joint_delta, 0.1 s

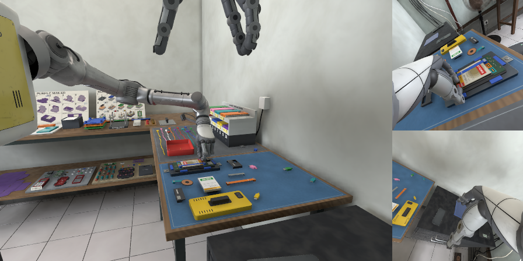R joints 94 53 -54 116 -104 101 -100, 514 -68 409, 0 0 -100, 100 0 0, 104, tips 9 -10 133, 25 112 135, 7 113 135, -11 113 131. L joints 25 67 -30 92 107 -70 -62, 542 418 28, -10 -7 -99, -24 97 -4, 6, tips 17 -35 122, 18 -67 124, 7 -47 80, -11 -44 72. Torso joints 742. Base. Camera 491 -381 364, 4 97 -25, 100 -4 -2

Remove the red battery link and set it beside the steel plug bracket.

L500500500500500500500494t501496500i501505500m500500499r500500500 B500500500
